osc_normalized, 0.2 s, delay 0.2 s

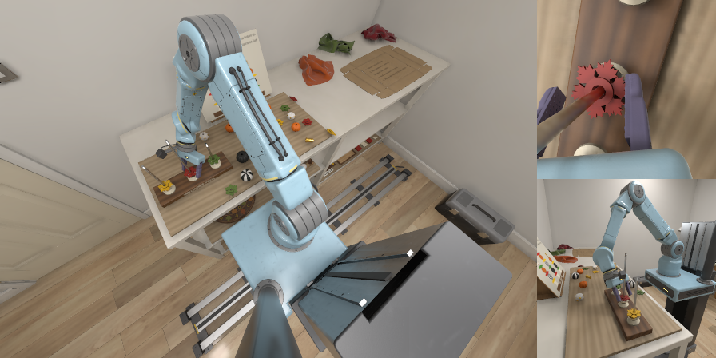R 492 202 79, -23 50 -84, 91 42 0, 60. Camera -8 147 702, 37 -27 -89, -58 -81 0

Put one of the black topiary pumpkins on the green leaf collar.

[0.010, 0.003, 0.000, 0.000, 0.000, 0.000, -0.68]
